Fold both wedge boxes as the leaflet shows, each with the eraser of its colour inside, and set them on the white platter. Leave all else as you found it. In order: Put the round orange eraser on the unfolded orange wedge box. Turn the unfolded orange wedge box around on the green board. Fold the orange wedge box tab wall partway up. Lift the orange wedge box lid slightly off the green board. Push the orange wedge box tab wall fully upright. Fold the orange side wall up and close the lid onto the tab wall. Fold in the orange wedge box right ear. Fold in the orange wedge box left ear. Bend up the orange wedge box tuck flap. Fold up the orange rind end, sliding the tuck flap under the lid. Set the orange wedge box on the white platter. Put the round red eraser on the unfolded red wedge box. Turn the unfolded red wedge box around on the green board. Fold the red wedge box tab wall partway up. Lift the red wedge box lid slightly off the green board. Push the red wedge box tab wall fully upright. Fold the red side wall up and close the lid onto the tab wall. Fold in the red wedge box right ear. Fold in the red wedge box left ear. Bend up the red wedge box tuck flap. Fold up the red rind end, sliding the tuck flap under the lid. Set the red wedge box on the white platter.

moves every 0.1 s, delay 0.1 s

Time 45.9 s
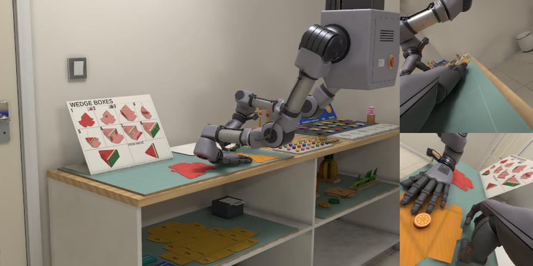C510 R533625821502600498413501450019t515523608i523570609m505544569r489541561l473538556e612571785 L538641777528592527440539431030t556396574i530357597m505346601r480355597l456378585e569584704

R500513500t501499500m500500505r500499505 Lr501507508
R503508498501500501500l500500502
R504503495l500500501 Lm500510510
R505501494
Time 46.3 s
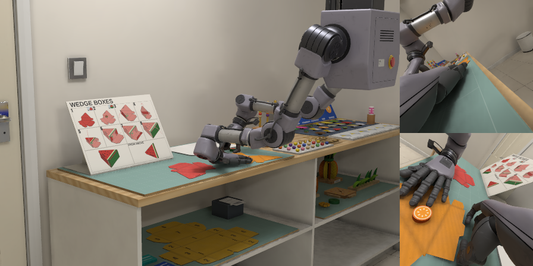C510 R533628821500600500413500450021t516522608i523571609m505544574r489540565l473537559e613571784 L538641777528592527440539431030t556396574i530357597m505346601r480355597l456377585e569584704

R504500494
R504498496498500498500 Lr501507507
R503496496496500497500t501499500
R503495496496500496500
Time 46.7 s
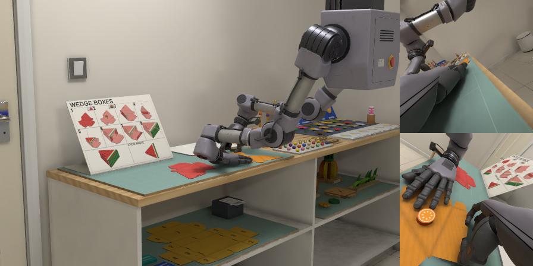C510 R534627819501600498413501450021t514522608i523571609m505544574r489540566l473537559e614573782 L538641777528592528439539431029t556396574i530357597m505346602r480355597l456377585e569584704

R504496495496500496500t502499500
R504495495496500497500
R505495495496500497500 Li500502503r501507508
R505495493496500497500t503499501
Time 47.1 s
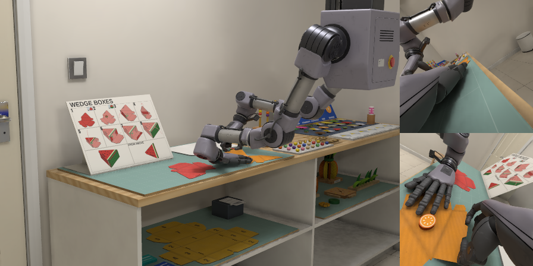C510 R535624818506600493413502450021t514522608i523571609m505544574r489540566l473537559e613571784 L538641777528592528439539431029t556396574i530357597m505346602r480355597l456377585e569584704

R506494492496500497500i500501501 Lm500510510
R508495491496500496500 Li500501501r501506507
R509497490495500496500t503499501 Lr501506506
R510500488493500495500
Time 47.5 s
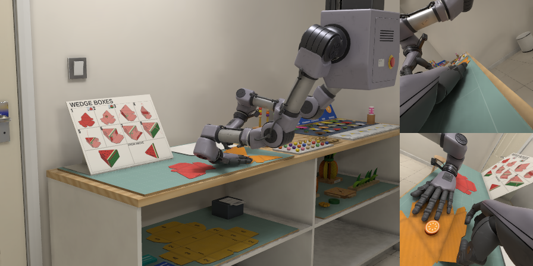C510 R537621816510599489413503450021t515522608i523572610m505544574r489540566l473537559e612571784 L538641777528592528439539431030t556396574i530357597m505346602r480355597l456378585e569584704

R511502486493500494500 Li500502502r501507507
R510502487493500495500i500499500 Lr501508507
R509501488494500496500
R509501489495500496500t500500499
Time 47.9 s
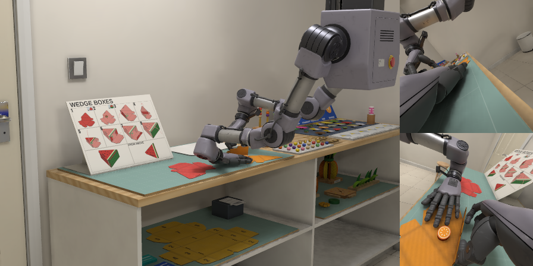C510 R542621810518596479414505449022t517521609i523571610m505544574r489540566l473537559e613572783 L538641777528592528440539431029t556396574i530357597m505346602r480356597l456378585e569584704

R507500490496501497500 Lr501509508
R501500498499501499500t499500500
R495499507503500502500t499498500i500502499
R490494513506500505500t499494501i500505500 Lm500511511r501507508
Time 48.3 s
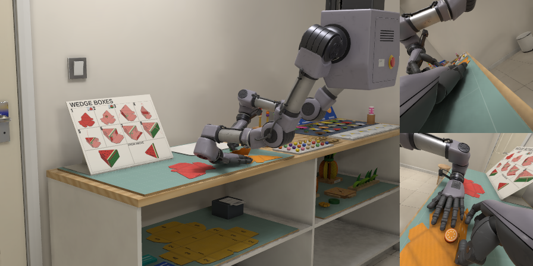C510 R543621808520595476414506450022t516521608i523571610m505544574r489540566l473537559e614573782 L538641777528592528440539431029t556396574i530357597m505347602r480356597l456378585e569584704

R490491513507500506500t500490503i501508503
R494486512506498506500t500491503
R501484511505496507500t500496502 Lr501508509
R515488510504492509500t499501500i500501500
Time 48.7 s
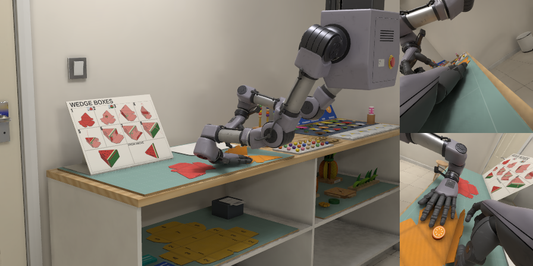C510 R539617814512598485414503448035t516511611i524579613m505544574r489540566l473537559e613572783 L538641777528592527440539431029t556396574i530357597m505346602r480355597l456378585e569584704

R528496508502487511500 Lr501507508
R535500506500485511500t500502500
R537500506500484511500
R536504503500485510500
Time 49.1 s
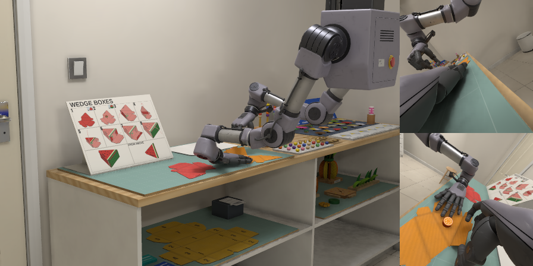C510 R550614818499599489425492434033t515513611i524579612m505544574r489540566l473537559e622577786 L538641777528592528440539431029t556396574i530357597m505347602r480355597l456378585e569584704

R536510500500485508500 Lr501507507
R530517495500488504500
R523520492501491501500
R513519493
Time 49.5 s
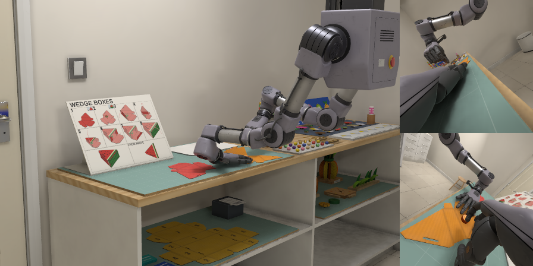C510 R563619817491599489441486421033t515514611i524579612m505544574r489540566l473537559e634583788 L538641777528592528440539431029t556396574i530357597m505347602r480355597l456378585e569584704

R506515497500498499500
R502509499
hold
hold
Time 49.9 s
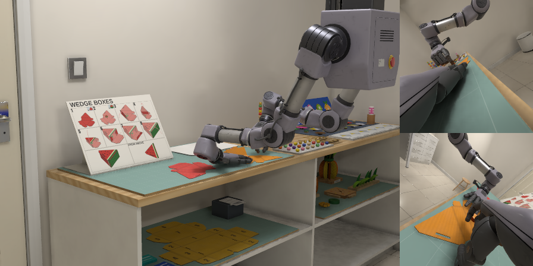C510 R566624816492599489443486419033t516514611i524579612m505544574r489540566l473537559e637584787 L538641777528592528440539431029t556396574i530357597m505347602r480355597l456378585e569584704

hold
R500503500
R500507500
R501508500500501500500
R501508499
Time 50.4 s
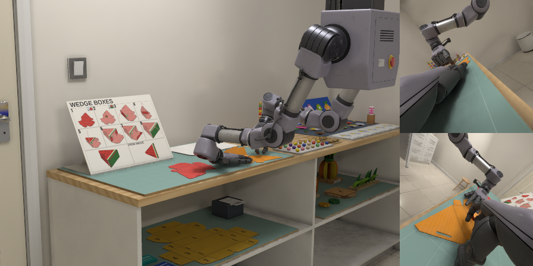C510 R565626816492599489443486419033t516514611i524579612m505544574r489540566l473537559e637584787 L538641777528592528440539431029t556396574i530357597m505347602r480355597l456378585e569584704

R501505498
R500502497
R499501495
R499501495 Lr501507508
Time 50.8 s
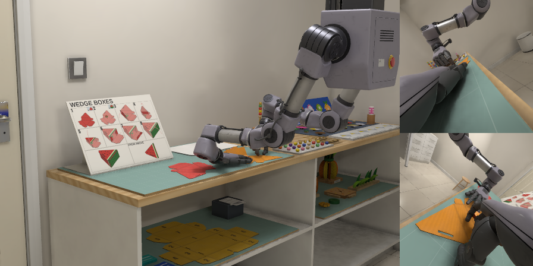C510 R566627816492599489442487419033t515514611i524579612m505544574r489540566l473537559e637585786 L538641777528592528440539431029t556396574i530357597m505347602r480355597l456378585e569584704

R499501495
R499501495
hold
Rt500499500 Lr501508508
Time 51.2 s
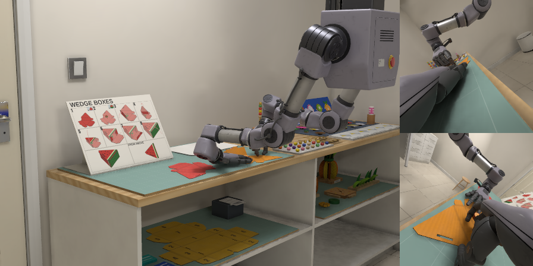C510 R565627814492599489442487419033t515513611i524579612m505544574r489540566l473537559e636585785 L538641777528592528440539431029t556396574i530357597m505347602r480355598l456378585e569584704

R500499499
R500497499
R500495499 Lr501507506
R500494500t500501500
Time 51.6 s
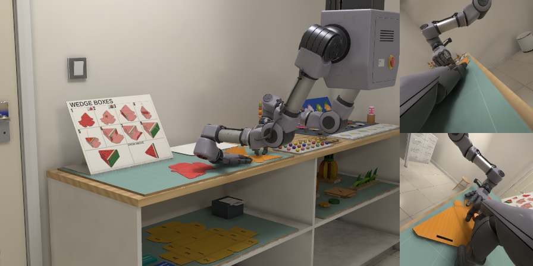C510 R565627814492599489442486419034t515512611i524579612m505544574r489540566l473537559e636585785 L538641777528592528440539431029t556396574i530357597m505347602r480355598l456378585e569584704

R500494500
R500494500 Lr501508508
R499495499
R499495499 Lr501509508
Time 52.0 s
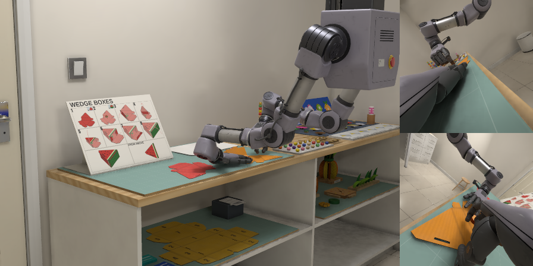C510 R565624814492599489442486419033t515513611i524579612m505544574r489540566l473537559e636585785 L538641777528592528440539431029t556396574i530357597m505347602r480356597l456378585e569584704

R499494499
R499494499 Lr501509509
R498494499 Lr501507508
R498494499
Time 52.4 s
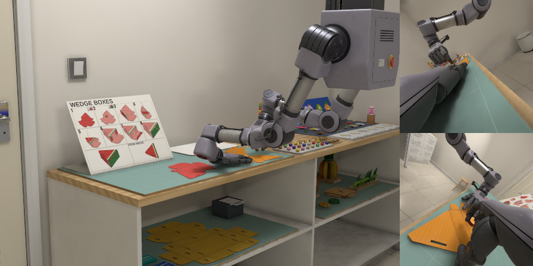C510 R564622814492599489442486419033t515513611i524579612m505544574r489540566l473537559e636585785 L538641777528592528440539431029t556396574i530357597m505347602r480356597l456378585e569584704

R498494499 Lr501508509
R498495499 Lr501508508
R497495500 Lr501507508
R497495500
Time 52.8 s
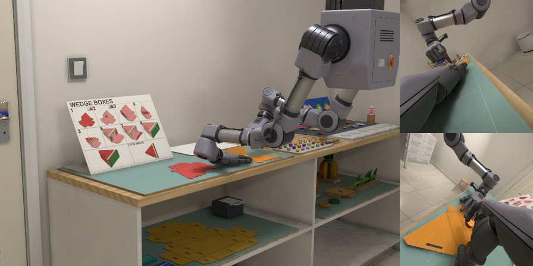C510 R563619814492599489442486419033t515513611i524579612m505544574r489540566l473537559e634584785 L538641777528592528440539431029t556396574i530357597m505347602r480356598l456378585e569584704

R497495499
R497495499
R496495499 Lr501507507
R497496499
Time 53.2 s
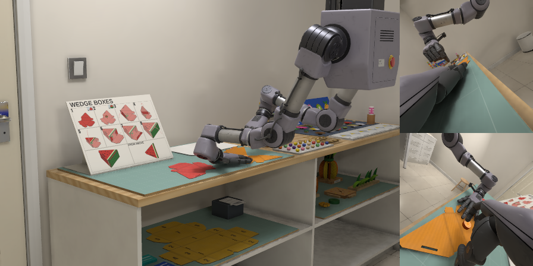C510 R561617813492599489442486419033t515513611i524579612m505544574r489540566l473537559e632583785 L538641777528592528440539431029t556396574i530357597m505347602r480355598l456378585e569584704

R500500499
R505504501
R507505505
R508502509 L501507497
